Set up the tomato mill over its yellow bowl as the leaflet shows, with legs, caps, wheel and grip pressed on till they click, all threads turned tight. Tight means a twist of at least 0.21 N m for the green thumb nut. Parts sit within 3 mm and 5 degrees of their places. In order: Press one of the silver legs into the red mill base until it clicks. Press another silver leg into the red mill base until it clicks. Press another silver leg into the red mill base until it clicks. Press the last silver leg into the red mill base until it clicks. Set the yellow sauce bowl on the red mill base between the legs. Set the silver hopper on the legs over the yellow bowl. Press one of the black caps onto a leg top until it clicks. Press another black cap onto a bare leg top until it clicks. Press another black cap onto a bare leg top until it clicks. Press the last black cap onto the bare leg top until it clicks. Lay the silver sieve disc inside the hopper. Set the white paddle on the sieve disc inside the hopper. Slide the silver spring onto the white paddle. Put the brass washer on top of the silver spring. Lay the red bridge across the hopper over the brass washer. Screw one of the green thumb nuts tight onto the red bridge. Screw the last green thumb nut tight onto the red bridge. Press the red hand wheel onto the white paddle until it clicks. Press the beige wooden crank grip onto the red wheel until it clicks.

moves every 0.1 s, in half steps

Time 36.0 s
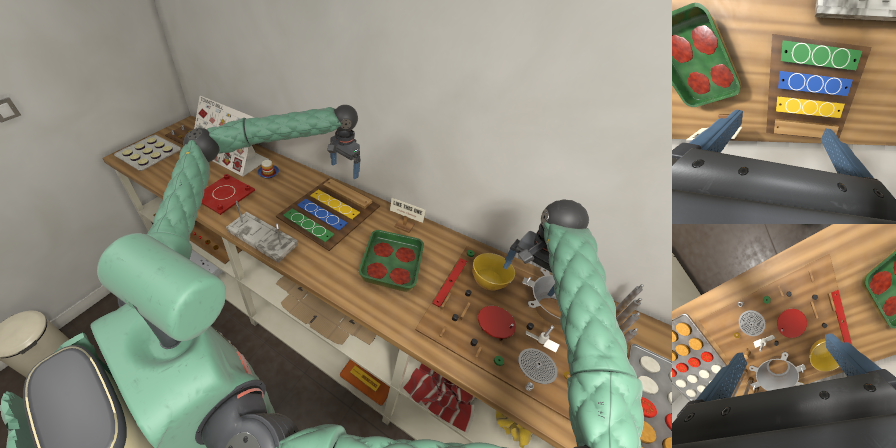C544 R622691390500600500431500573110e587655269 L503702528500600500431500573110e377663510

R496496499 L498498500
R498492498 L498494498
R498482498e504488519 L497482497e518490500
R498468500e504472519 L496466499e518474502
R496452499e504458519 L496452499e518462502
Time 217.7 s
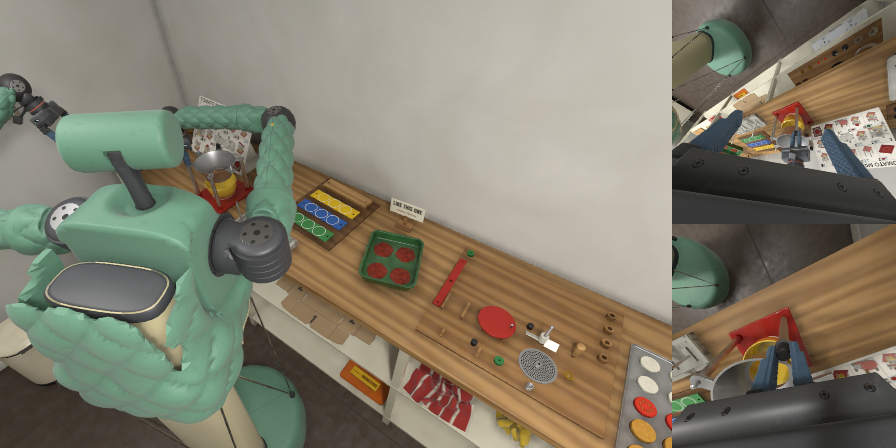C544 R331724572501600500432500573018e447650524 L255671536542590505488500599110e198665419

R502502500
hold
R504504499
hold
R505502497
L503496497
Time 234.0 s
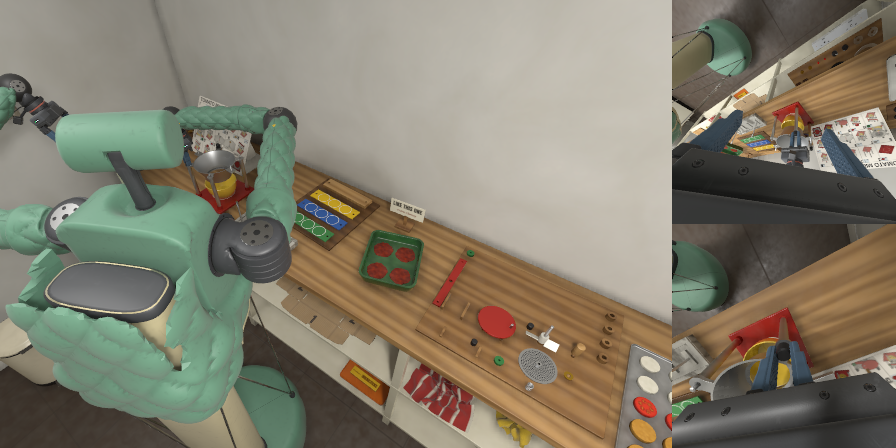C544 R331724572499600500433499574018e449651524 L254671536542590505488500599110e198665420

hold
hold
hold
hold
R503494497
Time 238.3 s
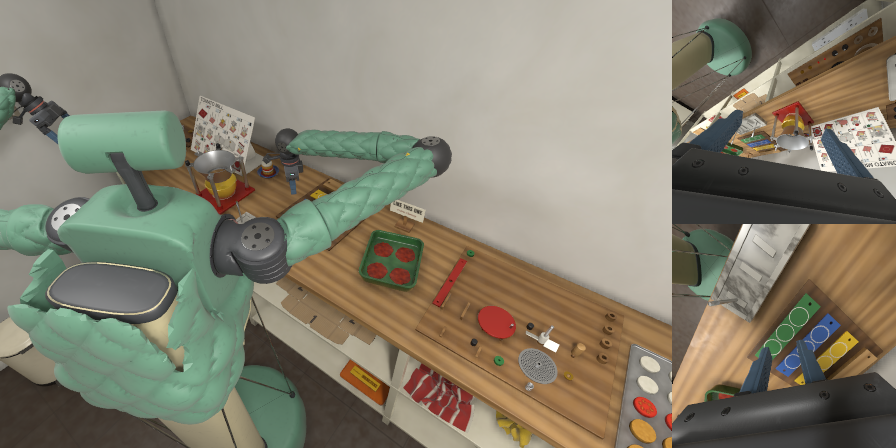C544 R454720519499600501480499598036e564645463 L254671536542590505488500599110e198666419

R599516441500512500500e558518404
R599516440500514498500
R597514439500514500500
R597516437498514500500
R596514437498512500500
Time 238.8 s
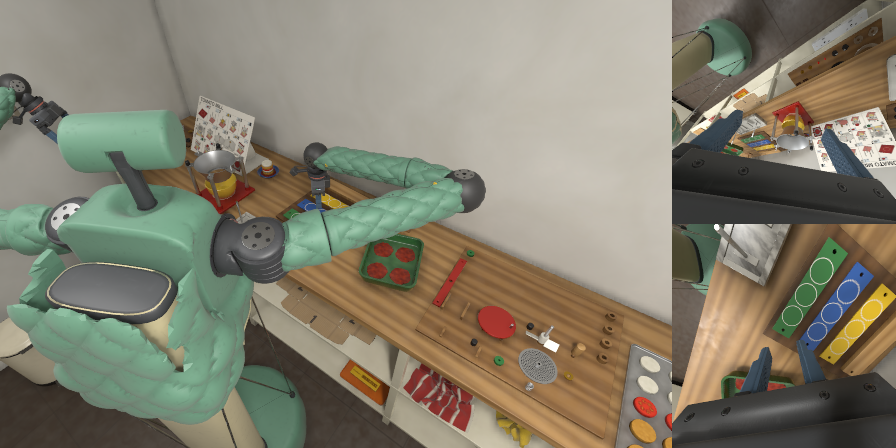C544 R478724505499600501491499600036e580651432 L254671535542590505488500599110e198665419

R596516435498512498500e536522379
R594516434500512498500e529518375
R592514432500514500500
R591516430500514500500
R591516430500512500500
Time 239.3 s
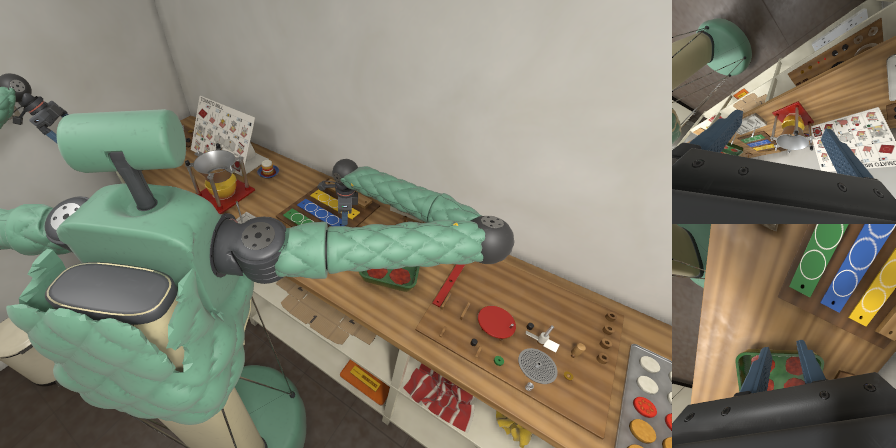C544 R505729486499600501504499600036e588658395 L254671535542590505488500599110e198665419

R590514432498512500500
R593516430498514500500
R591516430500514498500e481530371
R591516428500514498500e475534370
R587514427500512500500
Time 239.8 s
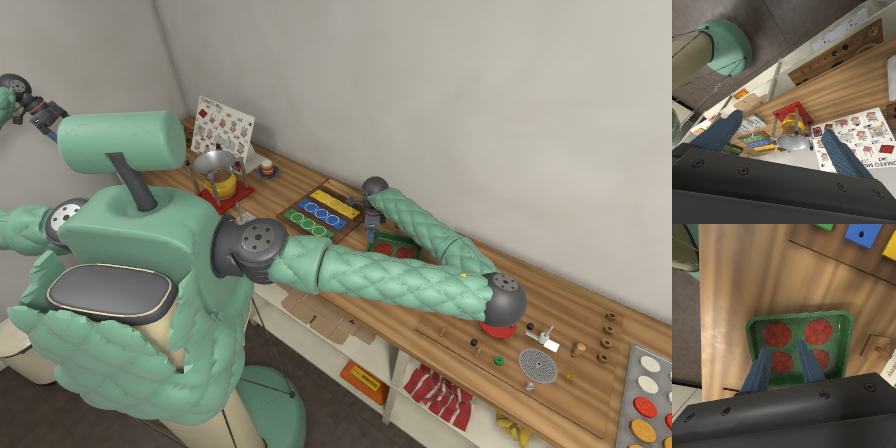C544 R529734467500600501516499599036e584666358 L254671536542590505488500599110e198665419

R590516425500512500500
R586518424500512500500
R586518422498514500500e455520394
R582518422498514500500
R580520425500512498500
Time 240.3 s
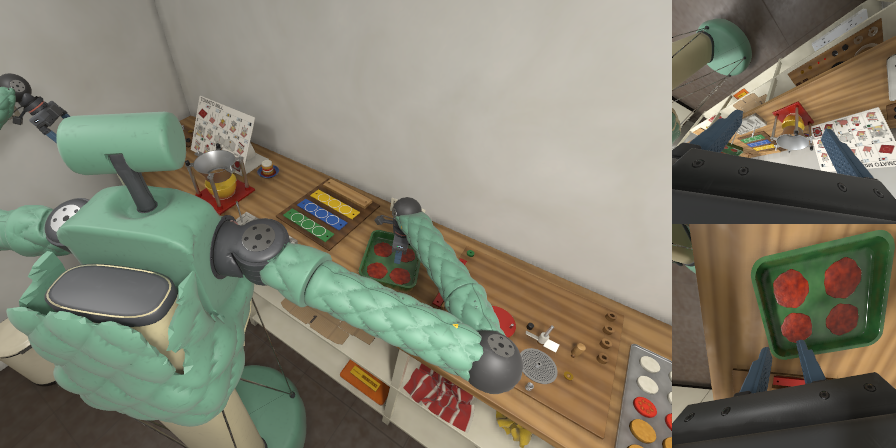C544 R551739447499600500528500596036e572672326 L255671536542590505488500599110e198665420

R582524422500512498500e449508415
R578526421500512500500e449510424
R577526420500514500500e450508430
R575526418500514498500e449504434
R575526416500514498500e450504440
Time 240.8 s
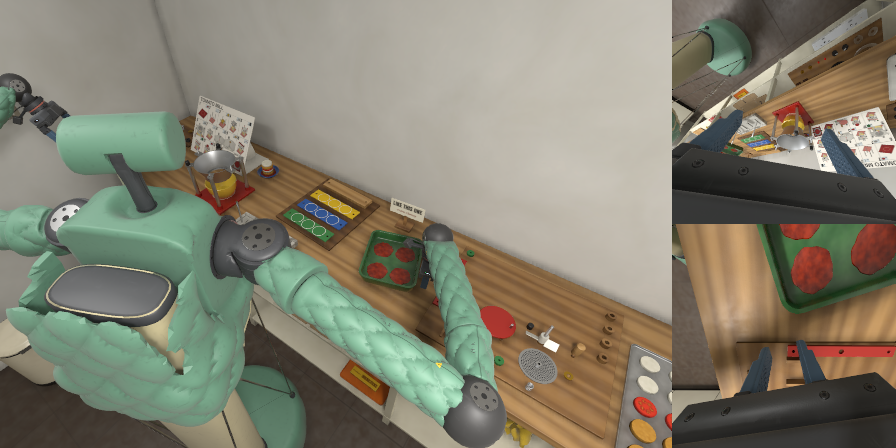C544 R570745428500600501538499593036e557674304 L255671536542590505488500599110e198665420

R575526416498512500500e453502443
R573526416498512500500e457504454
R573526416500514500500e458498456
R573526416500514498500e461502463
R574526414500514498500e462504465
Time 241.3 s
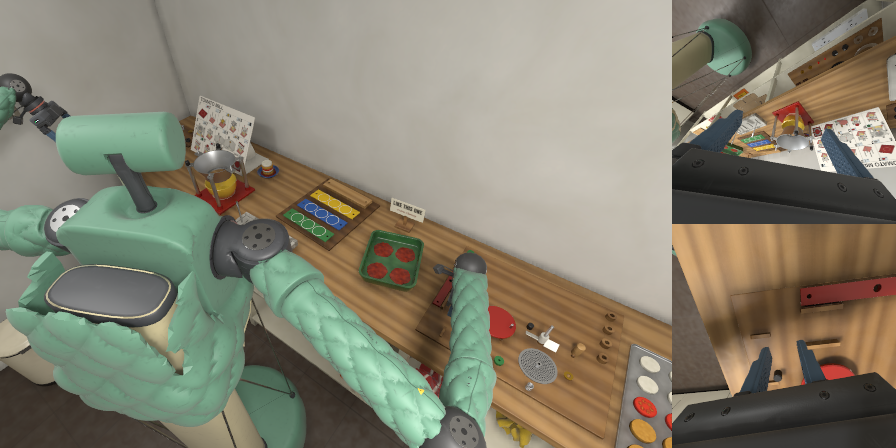C544 R591753404500600500550500587036e545674291 L255671536542590505488500599110e198665420

R571526417500512500500e469506473
R566526422498512500500e476502478
R555522434498512500500e481504484
R539520453
R525518471
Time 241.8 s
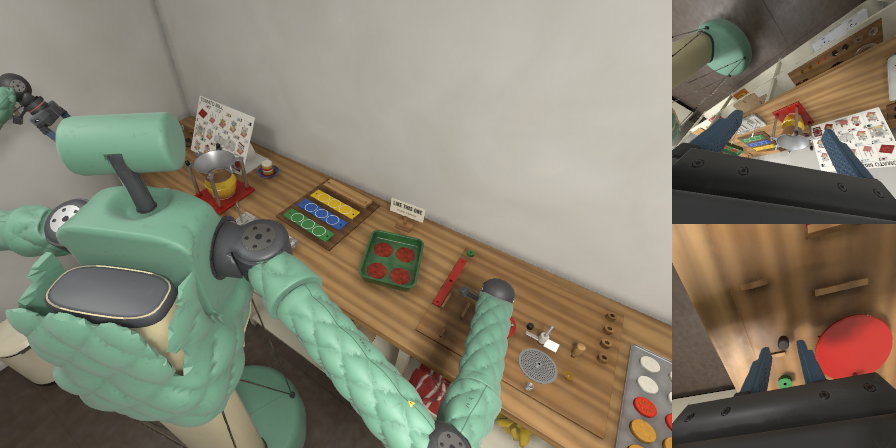C544 R605759388499600500557500582036e539676285 L255671536542590505488500599110e198665420

R511510486500500498500
R503502495
hold
hold
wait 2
R498500500
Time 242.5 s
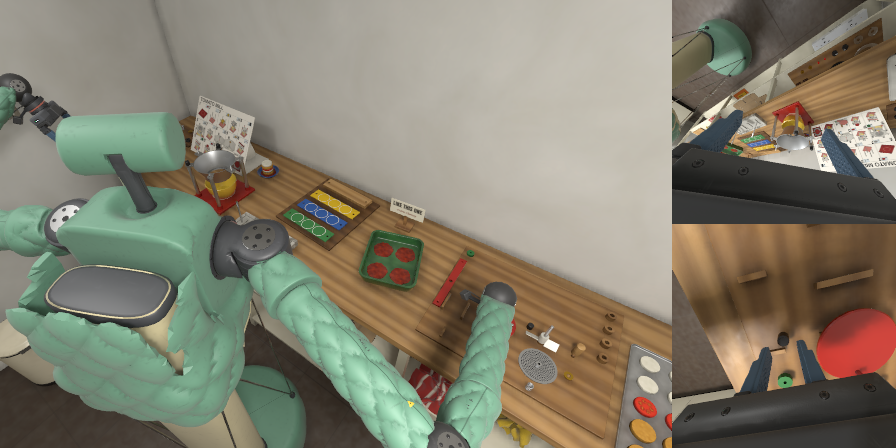C544 R606761386500600500557500582036e539676285 L255671536542590505488500599110e198665420

hold
hold
hold
R500510498
R500524498
R500534498e503514505
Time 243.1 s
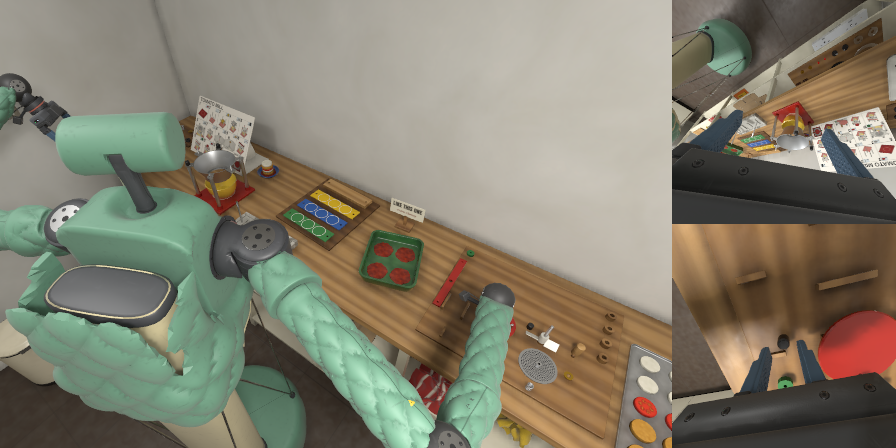C544 R606764387500600500557500582036e539676286 L255671536542590505488500599110e198665420

R500538498e503516505
R500532498e503512505
R500518498
R500508498
hold
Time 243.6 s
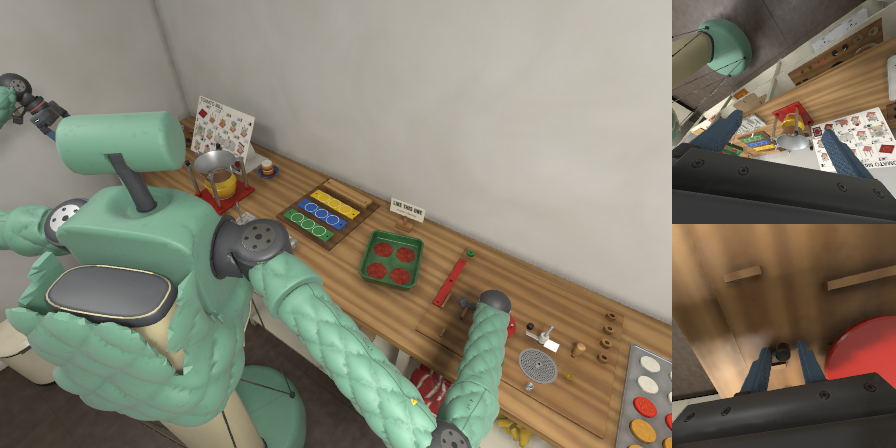C544 R606771387500600500557500582036e540678287 L255671536542591505488500599110e198665420

hold
R500498498500502500464
hold
hold
hold
hold
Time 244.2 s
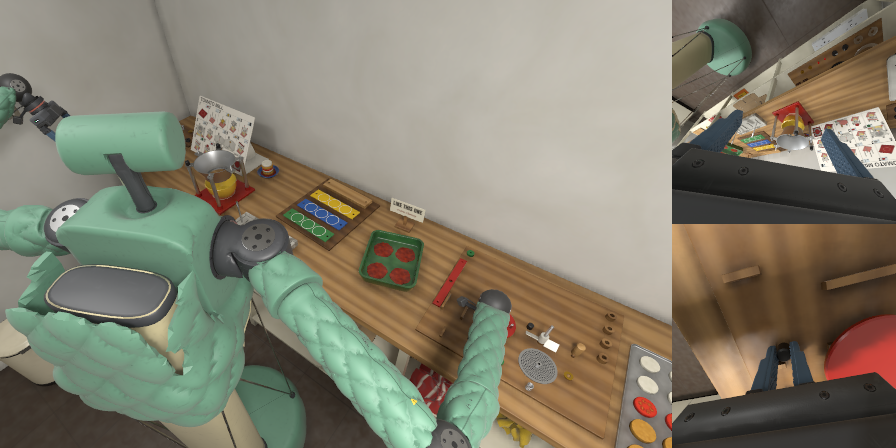C544 R606771387500600500558500581018e540678287 L255671536542590505488500599110e198665420

hold
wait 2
R498484498
R498466498
R492446507500498500500e493490492
R479436520502496500500e495492495
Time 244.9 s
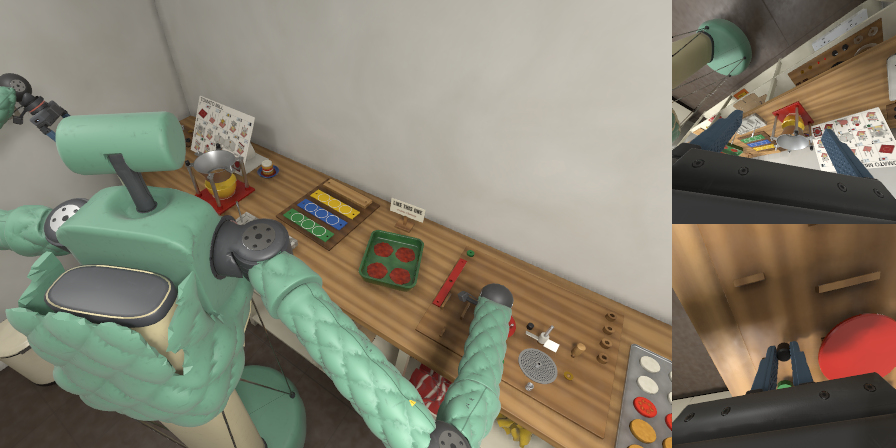C544 R605764387500600500558500582018e539677286 L255671536542591505488500599110e198665420

R458444544500492502500e507490504
R439456567500486502500e523486517
R430468577500484500500e528490522
R428470579500486500500e529494525
R428470579500486500500e534500532
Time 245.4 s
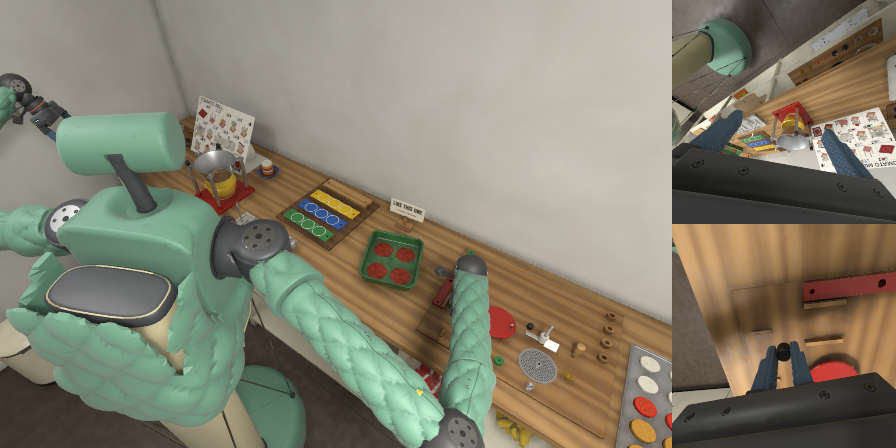C544 R588752407501600500547500588018e544674290 L255671536542590505488500599110e198665421

R425470580502484502500e541496539
R426470576502484502500e542500544
R426468578500484500500e547498549
R426468578500486500500e551496558
R426470576500486502500e552496560
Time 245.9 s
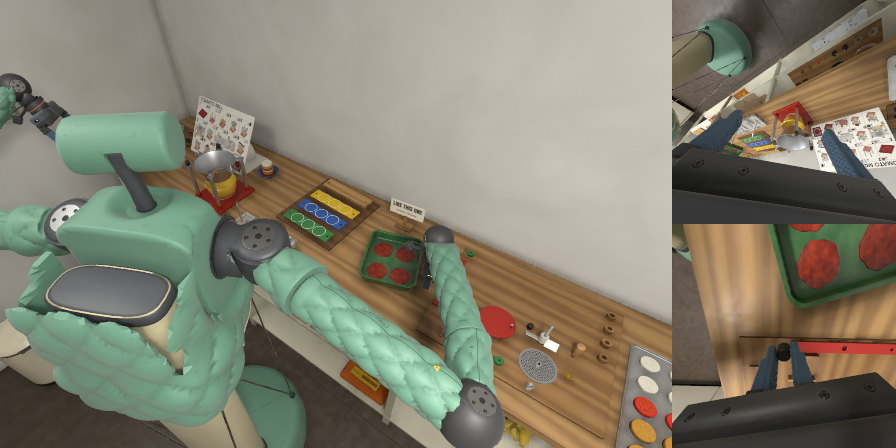C544 R570745426501600500536500593018e556673302 L255671536542590505488500599110e198665420

R426470578502486502500e554496571
R424470578502484500500e555494575
R424472576500486500500e558492584
R422476575500486500500e557494594
R422480575500486502500e558486602
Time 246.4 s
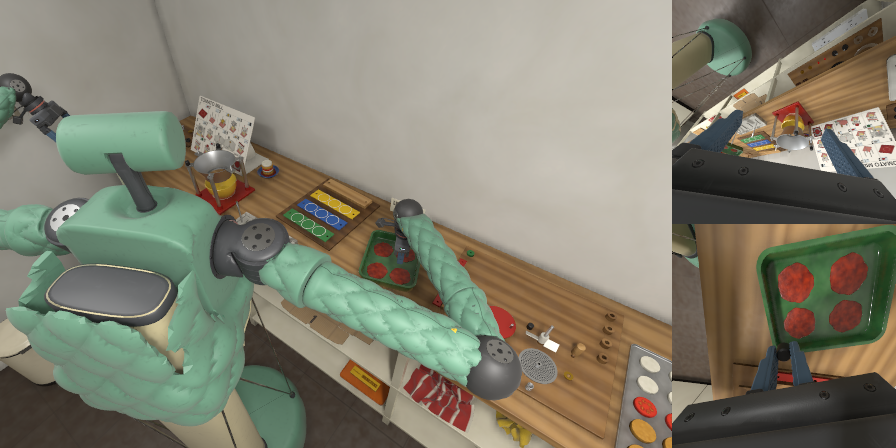C544 R548737449501600500522500598018e570672323 L255671536542591505488500599110e198665420

R420482575502486502500e554484612
R423482573502486500500e548486617
R421480573502486500500
R418480574500484500500
R419482573500484502500
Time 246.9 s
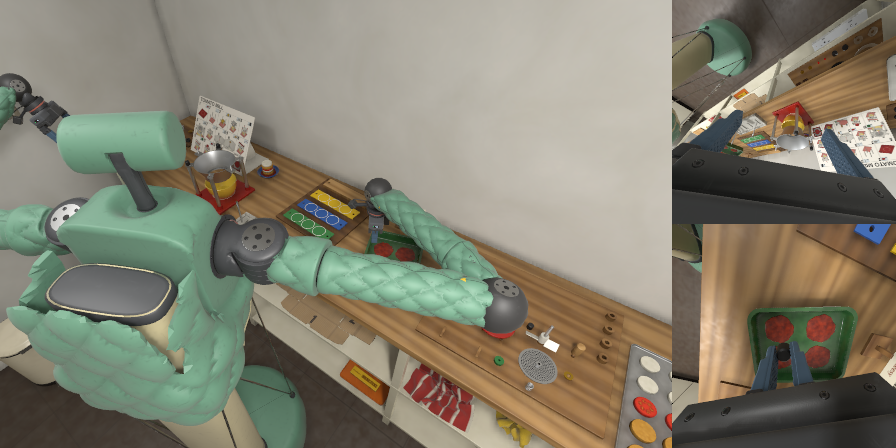C544 R526733469500600500508500600018e583666354 L255671536542591505488500599110e198665420

R420480575500486502500
R421480573502486500500
R418480574502484500500
R419480573500484500500
R421480571500486500500e495470644
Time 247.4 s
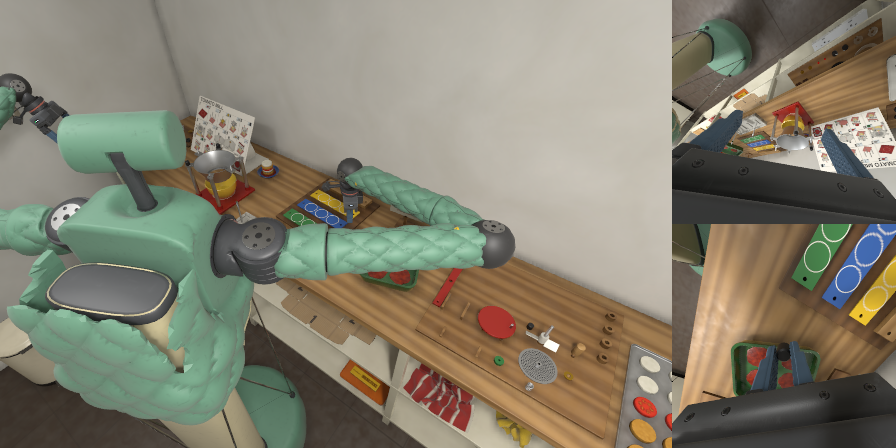C544 R505728490500600499494501600018e588659392 L254671536542591505488500599110e198665419

R420482569502486500500e486466642
R419480571502486500500e478468640
R417480570500486502500e472472637
R417480570500486502500e462476637
R420480569502486500500e456472630
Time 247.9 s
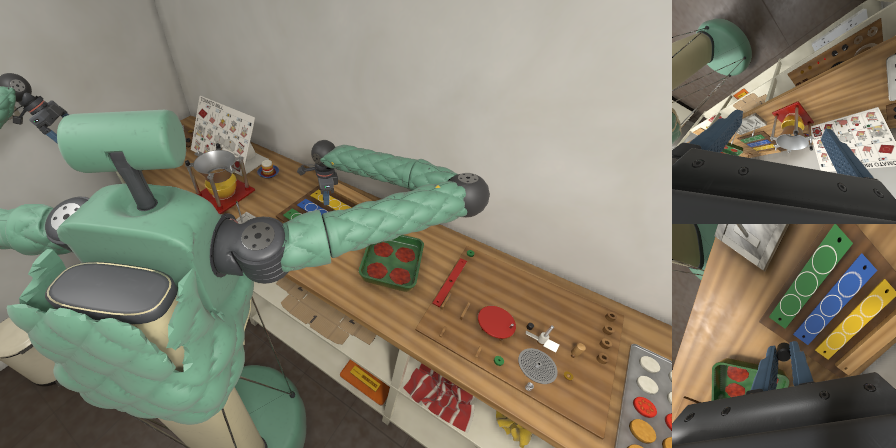C544 R483723509500600499482501598018e582651428 L254671536542590505488500599110e198665419

R418482568502484500500
R415480570502484500500
R417480570500484502500
R418480568500486502500e438482609
R418480566502486500500e430478606
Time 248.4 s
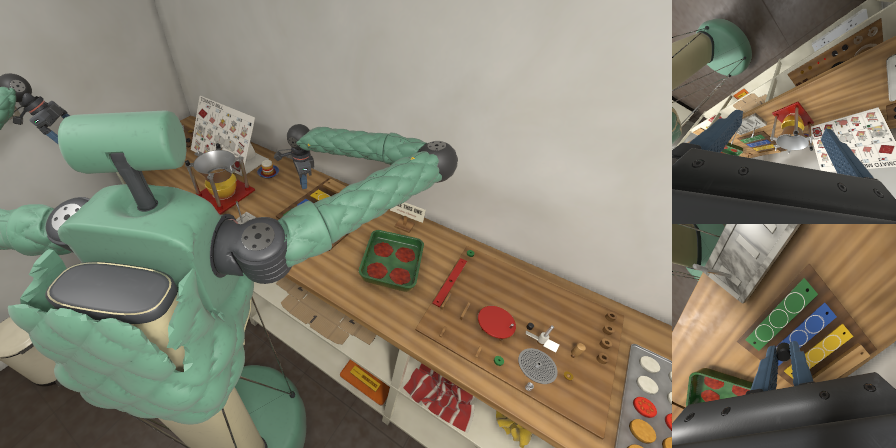C544 R462719526500600499469501595018e567646459 L254671536542590505488500599110e198666419

R416480566502486500500
R414482567502486500500
R416486566502488500500
R414488567502486500500e415494592
R414492565500484500500e412496587
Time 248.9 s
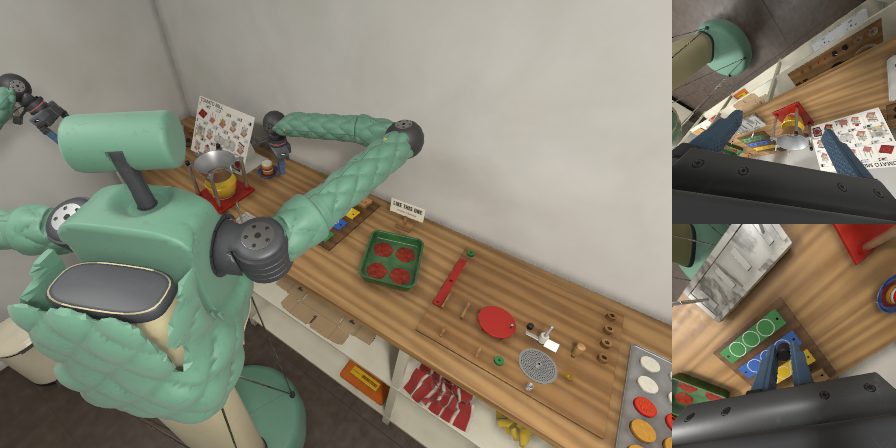C544 R437716547500600500456500590018e548642483 L254671536542590505488500599110e198666419

R414492565502484500500e411500581
R415494563502486502500e410506575
R415490563502486502500e407504570
R413492563502486500500
R413492561502486500500
